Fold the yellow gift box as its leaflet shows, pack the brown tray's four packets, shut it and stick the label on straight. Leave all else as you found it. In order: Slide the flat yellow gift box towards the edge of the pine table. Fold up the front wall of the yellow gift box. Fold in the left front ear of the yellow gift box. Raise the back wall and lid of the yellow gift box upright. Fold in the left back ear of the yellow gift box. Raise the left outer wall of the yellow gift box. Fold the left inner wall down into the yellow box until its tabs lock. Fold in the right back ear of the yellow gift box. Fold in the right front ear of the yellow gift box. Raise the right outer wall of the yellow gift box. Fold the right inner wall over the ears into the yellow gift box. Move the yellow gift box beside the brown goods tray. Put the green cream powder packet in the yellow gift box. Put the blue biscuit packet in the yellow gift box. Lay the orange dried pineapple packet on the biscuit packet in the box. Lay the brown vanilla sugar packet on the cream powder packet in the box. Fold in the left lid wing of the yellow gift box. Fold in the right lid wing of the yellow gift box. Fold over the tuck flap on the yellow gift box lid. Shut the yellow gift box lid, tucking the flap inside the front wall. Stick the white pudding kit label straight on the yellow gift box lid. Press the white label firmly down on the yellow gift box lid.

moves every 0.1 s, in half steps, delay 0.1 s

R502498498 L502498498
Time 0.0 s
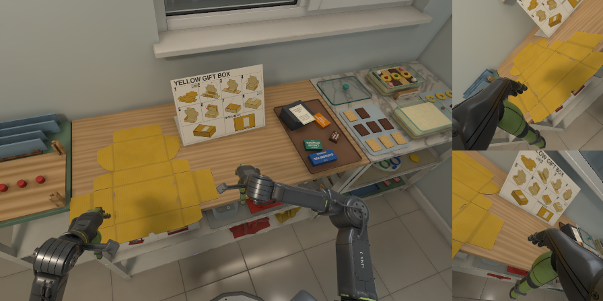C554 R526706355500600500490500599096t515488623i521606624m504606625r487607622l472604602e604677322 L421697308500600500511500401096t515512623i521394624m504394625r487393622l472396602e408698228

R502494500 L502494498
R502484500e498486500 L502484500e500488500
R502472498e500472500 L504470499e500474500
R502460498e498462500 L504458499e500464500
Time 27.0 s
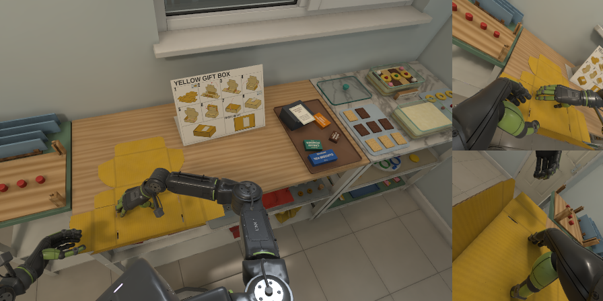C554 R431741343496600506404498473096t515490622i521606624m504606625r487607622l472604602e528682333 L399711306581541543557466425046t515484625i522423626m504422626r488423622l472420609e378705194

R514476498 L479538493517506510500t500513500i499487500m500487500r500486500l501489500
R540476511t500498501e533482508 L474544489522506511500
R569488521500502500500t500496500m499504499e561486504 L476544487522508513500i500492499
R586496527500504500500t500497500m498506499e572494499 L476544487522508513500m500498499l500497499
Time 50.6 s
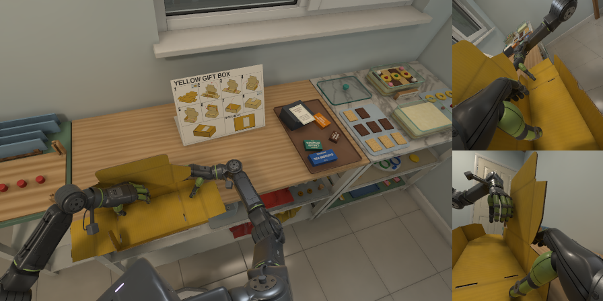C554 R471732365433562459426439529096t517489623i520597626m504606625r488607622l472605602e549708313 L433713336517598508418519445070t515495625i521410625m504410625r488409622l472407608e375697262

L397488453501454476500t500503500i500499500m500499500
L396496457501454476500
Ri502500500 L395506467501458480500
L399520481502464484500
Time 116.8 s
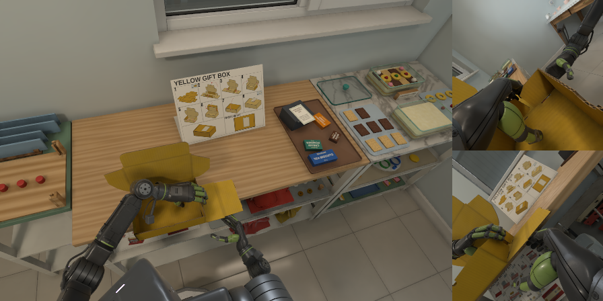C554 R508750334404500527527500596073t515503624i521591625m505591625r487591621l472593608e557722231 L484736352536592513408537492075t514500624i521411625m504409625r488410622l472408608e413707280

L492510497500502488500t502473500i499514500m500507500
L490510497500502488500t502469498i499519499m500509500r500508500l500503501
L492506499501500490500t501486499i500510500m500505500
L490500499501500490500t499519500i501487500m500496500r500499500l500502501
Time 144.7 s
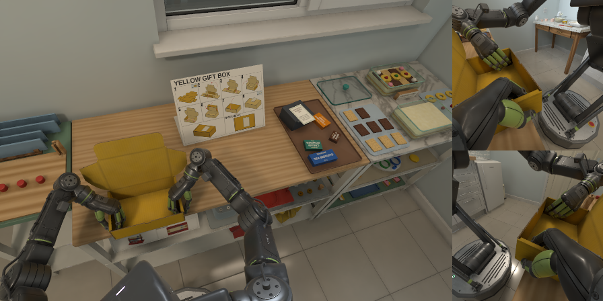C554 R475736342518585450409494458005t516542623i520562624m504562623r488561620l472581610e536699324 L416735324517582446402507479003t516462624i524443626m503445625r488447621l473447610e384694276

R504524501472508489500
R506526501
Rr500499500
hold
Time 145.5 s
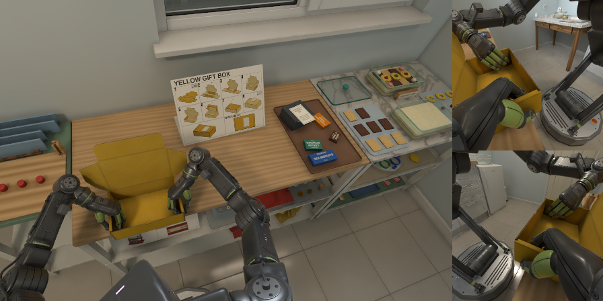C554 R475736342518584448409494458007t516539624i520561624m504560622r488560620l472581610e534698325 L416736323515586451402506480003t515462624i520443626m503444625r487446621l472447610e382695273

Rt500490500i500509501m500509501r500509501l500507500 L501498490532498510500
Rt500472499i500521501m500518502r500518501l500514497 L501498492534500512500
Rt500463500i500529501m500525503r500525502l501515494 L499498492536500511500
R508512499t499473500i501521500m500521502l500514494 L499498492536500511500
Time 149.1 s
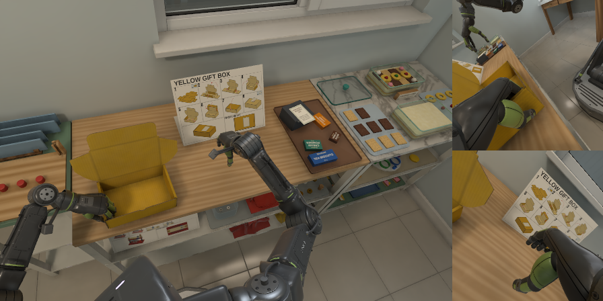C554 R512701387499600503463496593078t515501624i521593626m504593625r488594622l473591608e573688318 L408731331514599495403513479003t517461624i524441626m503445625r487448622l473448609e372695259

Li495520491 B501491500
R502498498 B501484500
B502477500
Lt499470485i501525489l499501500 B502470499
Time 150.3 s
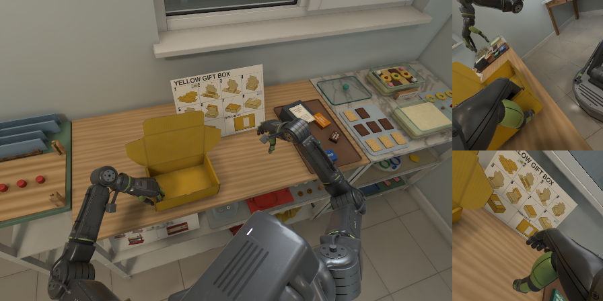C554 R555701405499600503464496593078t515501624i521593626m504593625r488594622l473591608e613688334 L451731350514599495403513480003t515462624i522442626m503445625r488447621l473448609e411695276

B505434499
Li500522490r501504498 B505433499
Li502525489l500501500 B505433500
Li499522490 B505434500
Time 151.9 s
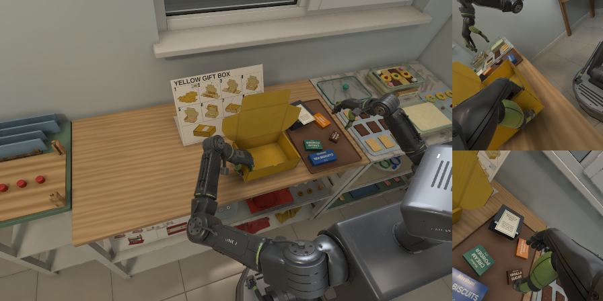C554 R639701440498600503464496593078t515501624i521593626m504593625r488594622l473591608e698688369 L534731385514599495403513480003t516462624i526442626m503445625r487447621l473447609e496695312

Li493512495l501503499
hold
Li496518493
Lt499470485i497522491
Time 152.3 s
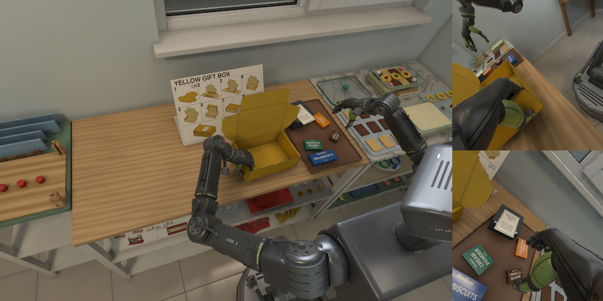C554 R639701440499600504464496593078t515501624i521593626m504593625r488594622l473591608e699688370 L534731385514599495403513480003t516461624i522440627m503444625r487447621l473448609e498695313

hold
Li499524490
Li500524489
hold
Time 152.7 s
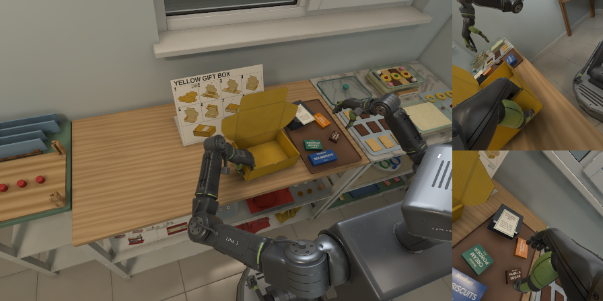C554 R639701440499600503464496593078t515501624i521593626m504593625r488594622l473591608e699688370 L535731385514599495403513480003t515461624i520441626m503444625r487447621l473449609e498695313

Li499523490l499500500
R500498498 Li497519492
R504514501 L506506499501500504500i499521490l500502500
R509534505 L512518500497500510500i500524489l501501500
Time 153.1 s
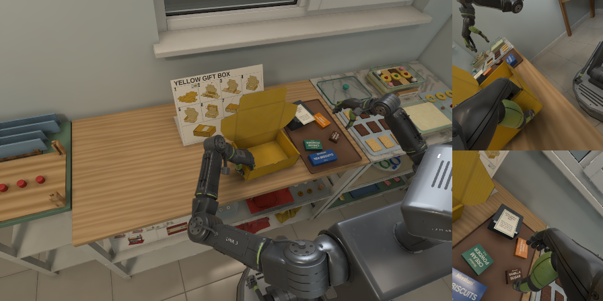C554 R639702440499600504464496593078t515501624i521593626m504593625r488594622l473591608e699688370 L534731385514599495403513480003t515461624i521441626m503445625r487447621l472448609e498695313

R507530505 L512524500496500515500i497519492
R502510502500498500500 L506520501496500517500t500468484i496514494l501501499
R500500498 L502510498497500510500
hold
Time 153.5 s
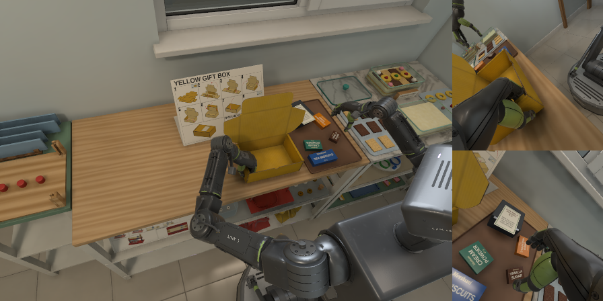C554 R640707441499600503463497593078t515501624i521593626m504593625r488594622l473591608e700690368 L536736386503600492402502480003t515463624i523443626m503445624r487447621l473448609e499696315

Li497516493r500503499l499501500
hold
hold
Lt502468485i499518493
hold
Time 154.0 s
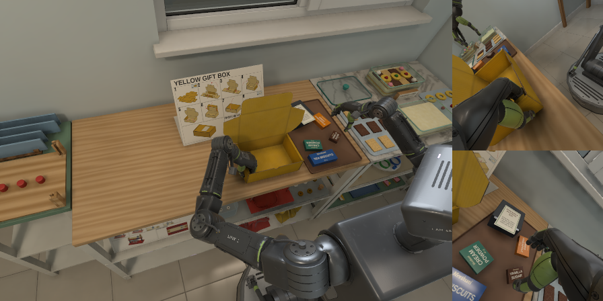C554 R640707441499600503463497593078t515501624i521593626m504593625r488594622l473591608e700690368 L536736385503600492402502480003t514463624i521443626m503445625r487447621l471448609e499696315

hold
Lt501467484i496514494
L500498498500500502500
hold
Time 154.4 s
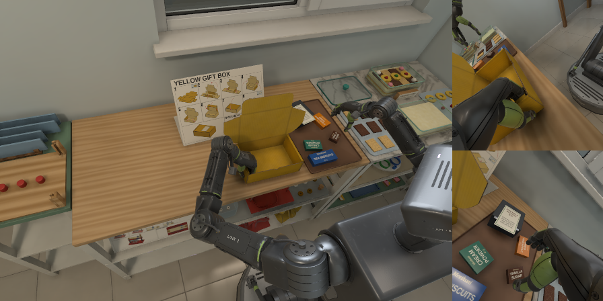C554 R640707441499600503463497593078t515501624i521593626m504593625r488594622l473591608e700690368 L536736385503600492402501480003t515463624i524444626m503445624r487447621l472448609e499696315

L500498498i497516493r501504499
R489504493500506500500m500499500r500499500l499503499 Lt500479492i498510496m501505498r501502499
R460522485498516500500 Lt500497499i500502500m500501500r500501500
R432540477498524498500 Lt500502500i501498500m500498500r500498500l500498500
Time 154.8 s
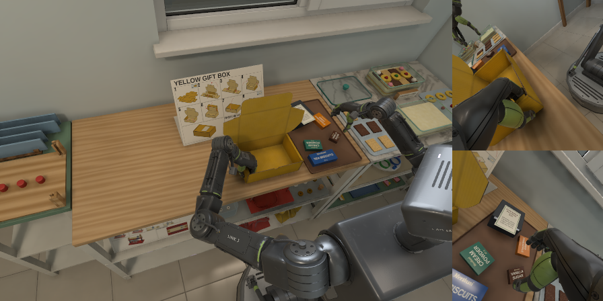C554 R639708440499600503467497594077t515501624i521593626m504593625r488593622l473592608e700691368 L536736385502600492402501480004t515463625i522443626m504445625r487447621l471449609e499696315

R422544474498528498500 Lt500503500i501496500m500496500r500496500l500496500
R422544474498530498500 L498484498t500507500i500493500m500492500r500493499l500490500
R424542474498528500500 L500450498t500510499i500490499m500489500r500488500l500488500
R439536478498524500500 L500422498t500507499i499494499m500493500l500489500
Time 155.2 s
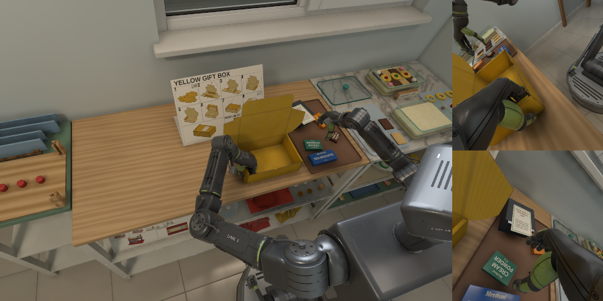C554 R622718435500600501487499599077t515501624i521593626m504592625r488593622l472594607e687698370 L536734385502600492402501480016t515469625i523437626m503439625r487441621l472441609e499695315

R468518486 L502412498t500502500l500492500
L487422496503492494500i499500500l501495500
R502498498500500500500 L453446496514474480500
L423470494522458469500
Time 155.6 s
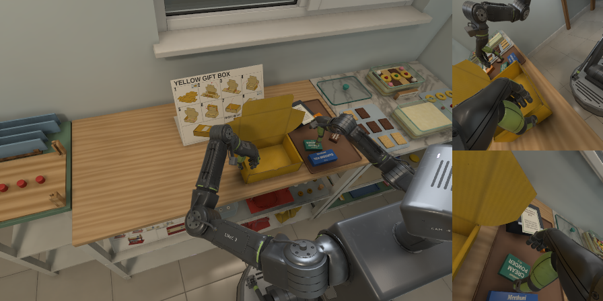C554 R616722433500600500496500600077t515501624i521593626m504592625r488593622l472594607e678702371 L534717385507600495403505475025t515473625i522433625m503433625r487433621l472431609e496690316

L410480492524452465500m501500501
L412486491526450466500
R502498500 L418494487525444473500
L425500482521436479500
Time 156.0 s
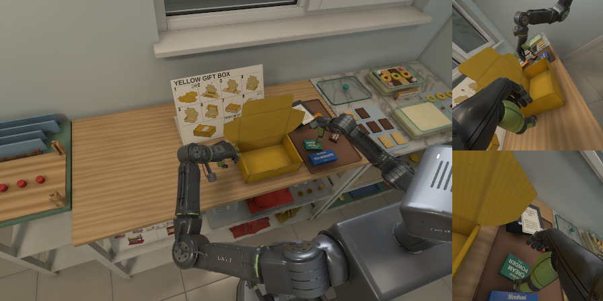C554 R615722433500600500496500600077t515501624i521593626m504592625r488593622l472594607e678702371 L515713385528594520423535446025t515473625i522433625m504433626r487433621l473430609e489693296

L428506477520430485500
L430510475521428487500e503498381
L430514475519428487500e510494392
L443512479515440490500
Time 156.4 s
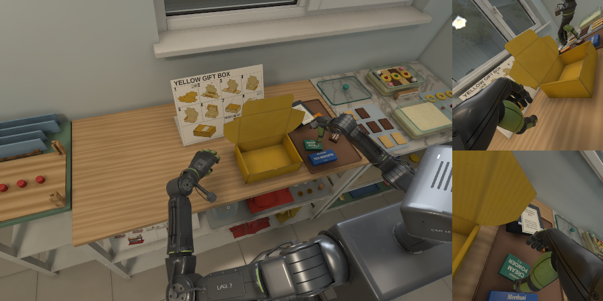C554 R616722433500600500496500600077t515501624i521593626m504592625r488593622l472594607e678702371 L498714381520585548464552422025t515473625i522433625m504433626r487433621l473430609e488695270

L472504489509468495500
L494500499504490499500
L502500500
hold
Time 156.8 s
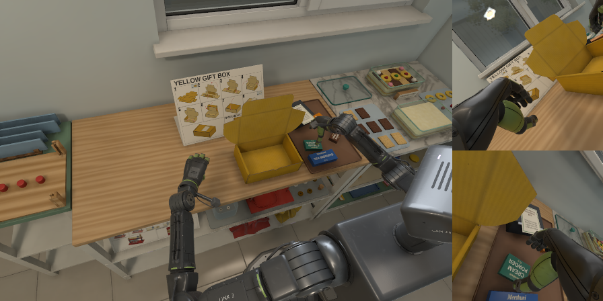C554 R616722433500600500496500600077t515501624i521593626m504592625r488593622l472594607e678702371 L492715379512582556483558420025t515473625i522433625m504433626r487433621l473430609e490694259

hold
hold
hold
R504498499 L504496499
hold
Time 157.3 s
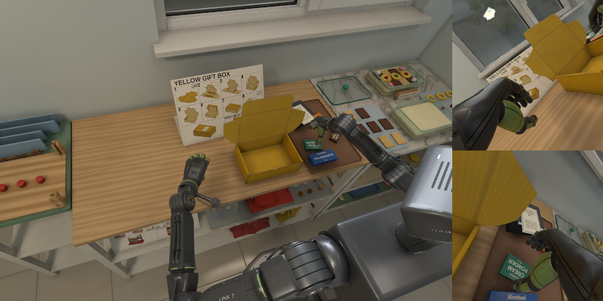C554 R615722433500600500496500600077t515501624i521593626m504592625r488593622l472594607e678702371 L492715379512582556483558420025t515473625i522433625m504433626r487433621l473430609e490694259

R504498499 L504496499
L504498499
hold
R502500500
R502520498
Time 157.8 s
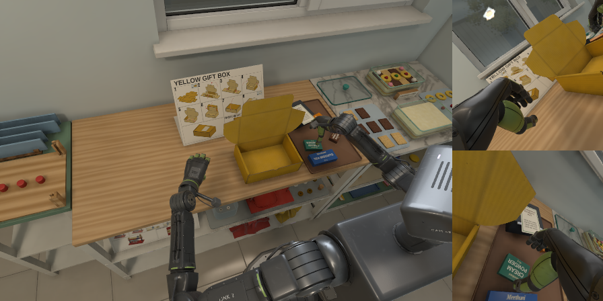C554 R616722433500600500496500600077t515501624i521593626m504592625r488593622l472594607e678702371 L492715379512582556482558420025t515473625i522433625m504433626r487433621l473430609e490694259

R502546498
R502560498
R500562498
R500552500
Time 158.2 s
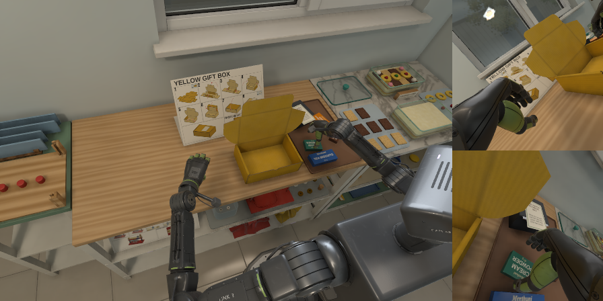C554 R616730433500600500496500600077t515501624i521593626m504592625r488593622l472594607e679705368 L492715379512582556483558420025t515473625i522433625m504433626r487433621l473430609e490694259

R502536500
R504520497
hold
R502498500
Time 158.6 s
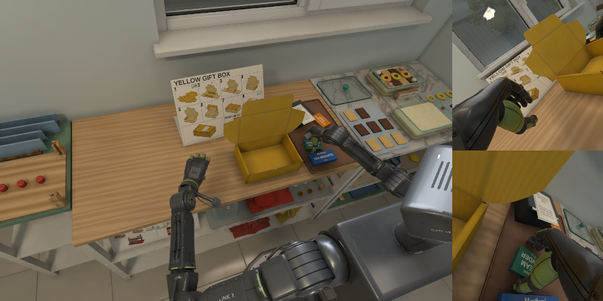C554 R616739433500600500496500600077t515501624i521593626m504592625r488593622l472594607e679707365 L492715379512582556483558420025t515473625i522433625m504433626r487433621l473430609e490694259

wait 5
R500496500
hold
hold
Rt500504500i500498500m500496500r500497500l500497501
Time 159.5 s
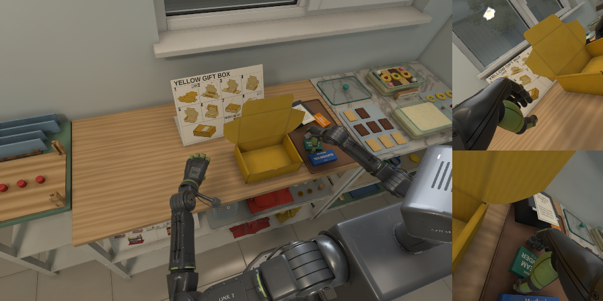C554 R615739433500600500496500600077t515501624i521593626m504592625r488593622l472594607e679707365 L492715379512582556483558420025t515473625i522433625m504433626r487433621l473430609e490694259

Rt500506500i500496500m500495500r500496500l500495502
Rm500495500r500496500l500495501
Rt500505500i500496500m500495500r499496500l500496500
Rt500505500i500496500m500495500r499496500l500496500
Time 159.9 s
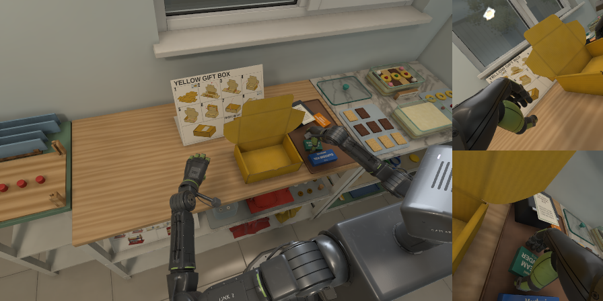C554 R615739433500600500496500600067t515506624i521589626m504587625r488589622l473587609e679707365 L492715379512582556483558420025t515473625i522433625m504433626r487433621l473430609e490694259

Rt500505500i500496500m500495500r500495500l500495500
Rt500505500i500496500m500495500r500495500l500495500
Rt500505500i500496500m500495500r500495500l500496500
Rt500504500i500496500m500495500r500495500l500496500
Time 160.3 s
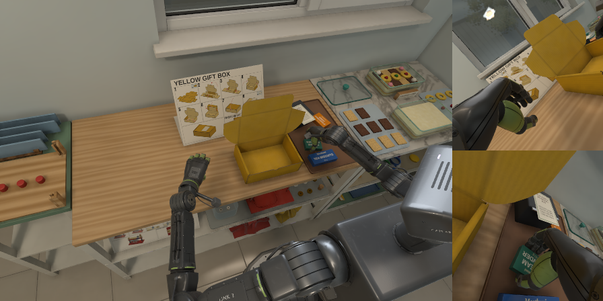C554 R615739433500600500496500600056t515512624i521584626m504581625r487583622l473581609e679707365 L492715379512582556483558420025t515473625i522433625m504433626r487433621l473430609e490694259

Rt500499500i500495500m501500500r500495500l500496500
Ri500495500m500501500r500495500l500496500
Ri500495500r500495500l500496500
Rt500504500i500499500m500499500r500499500l500499500
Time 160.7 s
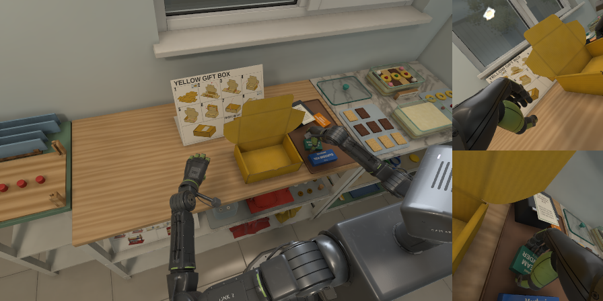C554 R615739433500600500496500600054t515510624i521579626m504580625r487577622l473576609e679707365 L492715379512582556483558420025t515473625i522433625m504433626r487433621l473430609e490694259

Rt501510500i500499500m500497500r500499500l500501500
Rt501515499i500497499m500496499
Ri500495499r500498499
Ri500492499m500496499l500499500
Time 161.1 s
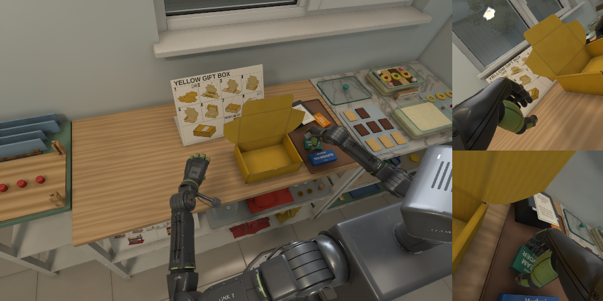C554 R615739433500600500496500600051t516513625i521579625m504579625r487577622l473576609e679707365 L492715379512582556483558420025t515473625i522433625m504433626r487433621l473430609e490694259

R502492498
R502484498t499512499
R504464499
R502446500e503480520
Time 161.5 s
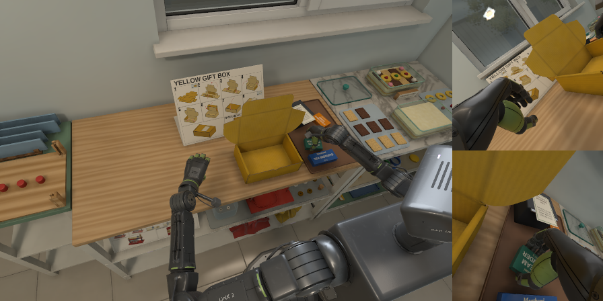C554 R615737433500600500496500600050t515513625i521579625m504578625r487577621l473575609e679707366 L492715379512582556483558420025t515473625i522433625m504433626r487433621l473430609e490694259

R502422498
R501402496500498500500
R498408486500482500500
R492428471500462500500
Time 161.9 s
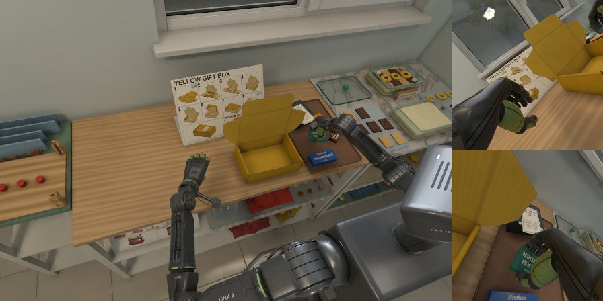C554 R615719432500600501493499600050t515513625i521578625m504578625r487577621l473575609e678702371 L492715379512582556483558420025t515473625i522433625m504433626r487433621l473430609e490694259

R484458456500446500500
R477482447500438500500
R465494448498436500500
R456498453498438500500
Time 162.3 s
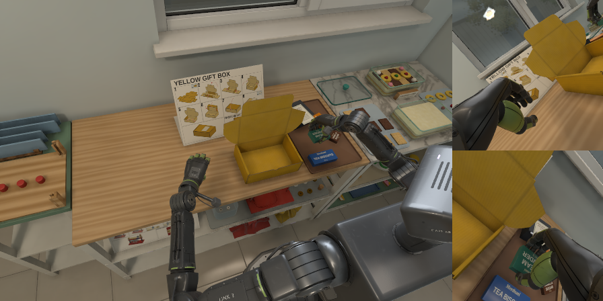C554 R611712423500600501454499589050t515513625i521578625m504578625r487577621l473575609e683698372 L492715379512582556482558420025t515473625i522433625m504433626r487433621l473430609e490694259

R449498462500438500500
R443498467500436500500
R442498469500436500500
R440498474500438500500
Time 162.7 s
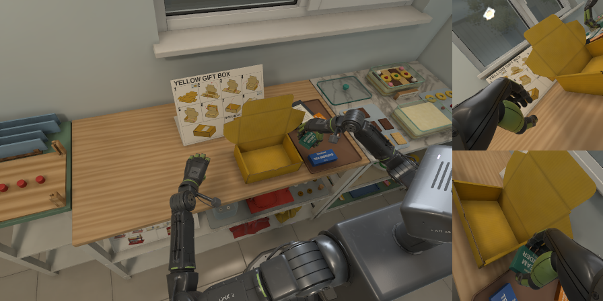C554 R598712415501600500418500557050t515513625i521578625m504578625r487577621l473575609e681697373 L492715379512582556483557420025t515473625i522433625m504433626r487433621l473430609e490694259

R440498476500438500500
R440498476500436502500
R441498478500436502500
R441500478500438500500
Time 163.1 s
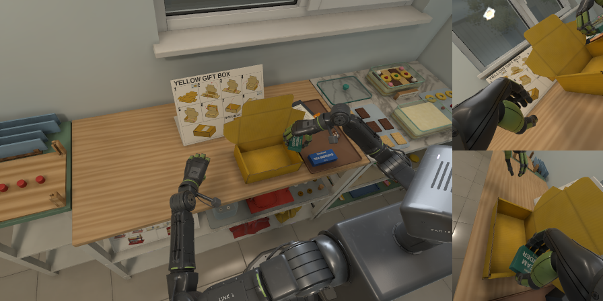C554 R585712409500600500401500512050t515513625i521578625m504578625r487577621l473575609e672695378 L492715379512582556483557420025t515473625i522433625m504433626r487433621l473430609e490694259

R447516479500442500500
R457534483500448500500
R476530489500466502500
hold
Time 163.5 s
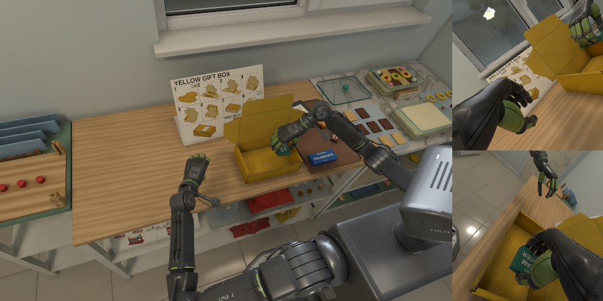C554 R574717405501600500404501471050t515513625i521578625m504578625r487577621l473575609e658692381 L492715379512582556483558420025t515473625i522433625m504433626r487433621l473430609e490694259

hold
hold
hold
hold
R502522500
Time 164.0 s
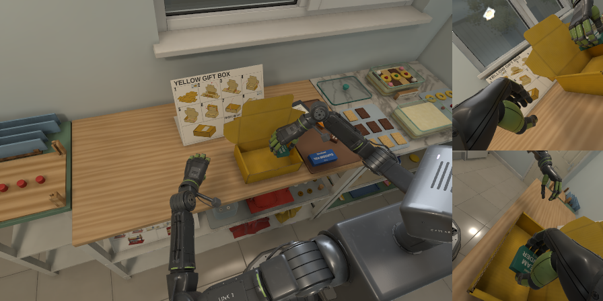C554 R573717405500600500405500469050t515513625i521578625m504578625r487577621l473575609e657692381 L492715379512582556482557420025t515473625i522433625m504433626r487433621l473430609e490694259

R504546499
R506556499
R506554501502500500500
R506554501
